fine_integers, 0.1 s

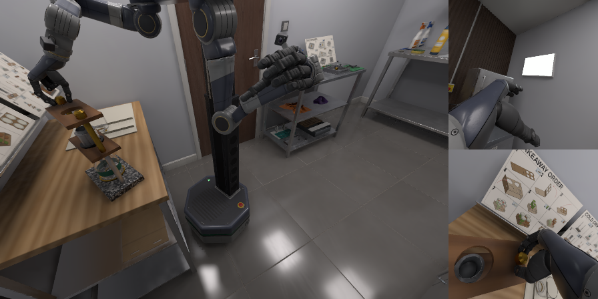R 503 -138 1180, 1 -3 -100, 92 -40 2, 29, tips 15 23 125, 24 67 125, 6 67 125, -11 42 57, -22 41 52. L 240 478 1280, 92 -28 -26, -38 -63 -67, 96, tips 15 12 123, 21 -106 124, 4 -106 125, -13 -107 122, -28 -104 102. Base. Camera 497 667 1385, -53 -58 -62, -71 70 -5
50264,-13776,118004,26022,17055,-162,2869,1468,2349,12490,2393,6711,12535,636,6726,12508,-1052,4185,5683,-2203,4126,5195,23953,47819,128010,-19674,11636,-17104,9600,1505,1198,12309,2110,-10566,12424,397,-10620,12530,-1254,-10690,12154,-2813,-10437,10222,0,0,0

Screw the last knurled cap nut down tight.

50230,-13888,118050,21747,22314,104,3330,1479,2198,12409,2387,6990,12535,637,7005,12510,-952,3985,6283,-2103,3826,5595,23931,47715,128055,-19680,11644,-17062,9600,1501,1195,12310,2112,-10563,12425,396,-10616,12531,-1257,-10691,12154,-2815,-10435,10223,-17,0,2
